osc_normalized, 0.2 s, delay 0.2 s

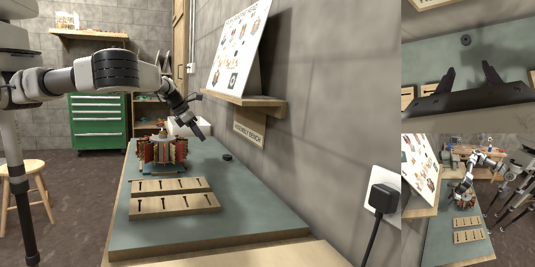R 788 157 138, 58 5 -81, 11 -99 1, 63. Base. Camera 632 -762 377, 17 96 -24, 99 -16 3

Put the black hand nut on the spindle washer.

[0.207, 0.008, -0.108, 0.000, 0.000, 0.000, -0.14, 0.000, 0.000, 0.000]
